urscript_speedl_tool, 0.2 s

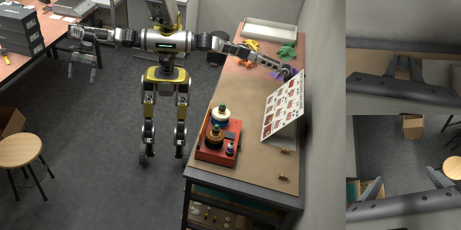R -429 881 1227, -18 82 -54, -95 0 31, 110. L 847 1202 1523, 51 82 -26, -46 0 -89, 29. Base. Camera 1232, 2 67 74, 100 -3 0

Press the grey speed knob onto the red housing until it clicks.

speedl(in_tool([0.000, 0.000, 0.000, 0.00, 0.00, 0.00]), a=5) # right
rq_move(0) # right
speedl(in_tool([0.021, -0.001, -0.035, -0.01, 0.00, 0.02]), a=5) # left
rq_move(255) # left
set_base([0.000, 0.000, 0.00])
